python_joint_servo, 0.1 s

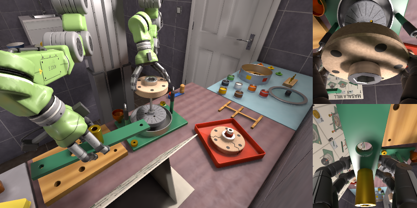R joints 30 20 70 16 85 -151 -133, 554 -363 243, 4 39 -92, -99 10 0, 27, tips 18 -23 146, 18 20 145, -18 27 146, -18 -26 146. L joints -47 -37 72 94 116 135 64, 384 -41 237, 42 -12 -90, 27 96 0, 126, tips 19 78 143, 18 -78 142, -18 -79 142, -18 79 143. Torso joints 814. Base. Camera 868 -422 590, -61 52 -59, 64 77 1
right.servo_j([0.515, 0.349, 1.223, 0.277, 1.491, -2.631, -2.327])
right.gripper.move(0.027)
right.move_thumb(0.018, -0.023, 0.146)
right.move_index(0.018, 0.020, 0.145)
right.move_middle(-0.018, 0.027, 0.146)
right.move_ring(-0.018, -0.026, 0.146)
left.servo_j([-0.817, -0.641, 1.252, 1.649, 2.020, 2.365, 1.113])
left.gripper.move(0.126)
left.move_thumb(0.019, 0.078, 0.143)
left.move_index(0.018, -0.078, 0.142)
left.move_middle(-0.018, -0.079, 0.142)
left.move_ring(-0.018, 0.079, 0.143)
torso.move(0.814)
base.move(0.000, 0.000, 0.000)

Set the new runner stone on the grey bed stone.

right.servo_j([0.518, 0.349, 1.240, 0.264, 1.503, -2.641, -2.319])
right.gripper.move(0.011)
right.move_thumb(0.018, -0.012, 0.143)
right.move_index(0.018, 0.004, 0.139)
right.move_middle(-0.018, -0.003, 0.133)
right.move_ring(-0.018, 0.004, 0.132)
left.servo_j([-0.822, -0.625, 1.125, 1.701, 2.089, 2.264, 1.199])
left.gripper.move(0.125)
left.move_thumb(0.017, 0.048, 0.150)
left.move_index(0.020, -0.030, 0.149)
left.move_middle(-0.016, -0.022, 0.148)
left.move_ring(-0.016, 0.020, 0.149)
